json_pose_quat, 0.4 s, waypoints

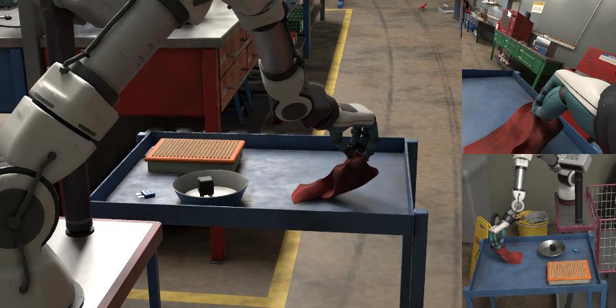R 694 508 91, 15 37 -91, 78 52 34, 0, tips 17 34 123, 20 43 123, 7 46 125, -12 47 122. Camera 727 -925 576, -18 93 -32, 98 18 -3
{"arm": {"position": [0.694, 0.508, 0.091], "rotation": [0.017, -0.445, -0.871, -0.206], "gripper": 0.000, "thumb": [0.017, 0.034, 0.123], "index": [0.020, 0.043, 0.123], "middle": [0.007, 0.046, 0.125], "ring": [-0.012, 0.047, 0.122]}}

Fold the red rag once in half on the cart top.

{"arm": {"position": [0.693, 0.514, 0.098], "rotation": [0.024, -0.426, -0.873, -0.237], "thumb": [0.018, 0.058, 0.113], "index": [0.018, 0.031, 0.117], "middle": [0.005, 0.039, 0.121], "ring": [-0.012, 0.048, 0.122]}}
